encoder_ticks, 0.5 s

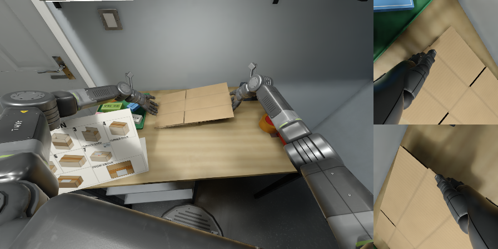R joints 62 10 -48 47 64 -65 97, 661 -15 146, 7 90 -43, 44 -41 -80, 28, tips 56 104 74, 27 142 99, 4 153 102, -17 145 97, -40 124 85. L joints 73 52 -101 65 134 -33 78, 602 288 106, 34 -91 -24, -33 -36 87, 32, tips 55 -104 74, 27 -144 97, 1 -159 94, -17 -146 96, -40 -123 85. Torso joints 378. Base. Head 14 52. Camera 67 20 643, 60 15 -79, 24 -97 0
2757,2158,1506,2577,2781,1310,3147,28,56,104,74,27,142,99,4,153,102,-17,145,97,-40,124,85,2883,2642,902,2792,3578,1673,2941,32,55,-104,74,27,-144,97,1,-159,94,-17,-146,96,-40,-123,85,378,0,0,2048,2204,2636

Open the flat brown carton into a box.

2760,2152,1508,2562,2785,1313,3138,29,55,104,75,26,142,98,4,153,102,-17,144,98,-40,122,85,2854,2627,924,2760,3598,1664,2909,29,55,-104,74,27,-143,96,5,-154,101,-20,-143,99,-40,-123,85,378,0,0,2048,2204,2635
